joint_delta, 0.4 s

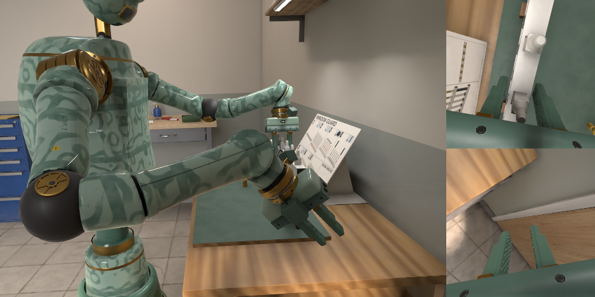R joints 19 58 -20 110 -160 71 121, 525 -388 168, 68 1 -73, 70 -32 65, 28. L joints 64 20 -45 69 105 -124 -13, 566 149 182, 0 -23 -97, -100 0 0, 37. Torso joints 411. Base. Camera 319 -891 455, 4 97 -23, 100 -5 -3

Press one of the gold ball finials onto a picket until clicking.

R500500500501500500500500 L562529481533605437583500 B500500500
